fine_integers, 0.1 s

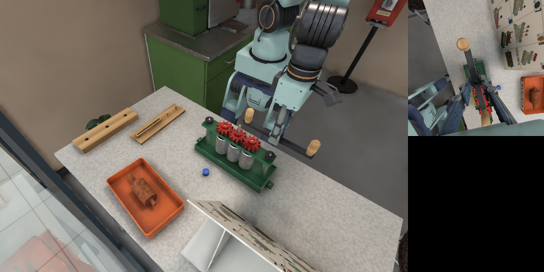R 409 213 240, 1 1 -100, 100 -3 1, 28. Base. Camera 857 280 671, -55 -38 -75, -60 80 2
40863,21284,24050,-22577,-21804,-260,2844,0,0,0

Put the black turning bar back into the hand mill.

40507,15856,24426,-22560,-21876,-161,0,1,0,0
